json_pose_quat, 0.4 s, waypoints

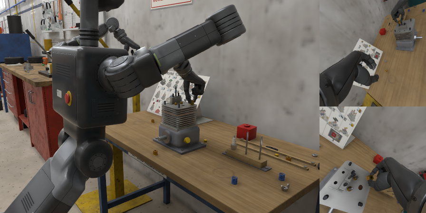R 457 -52 971, -1 0 -100, 100 -3 -1, 4, tips 14 33 124, 16 59 125, 6 44 71, -10 40 63, -21 39 56. L 409 363 1113, -1 -1 -100, -75 66 0, 26, tips 15 -26 124, 24 -67 126, 7 -68 125, -10 -41 66, -21 -40 59. Base. Camera -352 -892 1233, 58 78 -24, 80 -60 -1
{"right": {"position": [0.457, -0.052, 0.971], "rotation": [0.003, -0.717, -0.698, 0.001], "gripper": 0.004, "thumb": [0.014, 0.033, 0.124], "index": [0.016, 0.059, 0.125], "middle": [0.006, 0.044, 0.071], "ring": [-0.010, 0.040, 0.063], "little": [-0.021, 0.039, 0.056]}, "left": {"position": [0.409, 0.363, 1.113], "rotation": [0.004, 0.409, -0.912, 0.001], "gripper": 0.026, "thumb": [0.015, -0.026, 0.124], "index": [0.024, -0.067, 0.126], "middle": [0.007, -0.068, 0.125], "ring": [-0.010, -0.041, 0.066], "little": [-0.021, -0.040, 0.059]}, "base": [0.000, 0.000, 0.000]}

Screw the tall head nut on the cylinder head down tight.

{"right": {"position": [0.457, -0.051, 0.970], "rotation": [0.002, -0.947, -0.321, -0.002], "gripper": 0.000, "thumb": [0.017, 0.045, 0.120], "index": [0.018, 0.047, 0.121], "middle": [0.007, 0.044, 0.066], "ring": [-0.010, 0.040, 0.058], "little": [-0.021, 0.040, 0.052]}, "left": {"gripper": 0.027}}
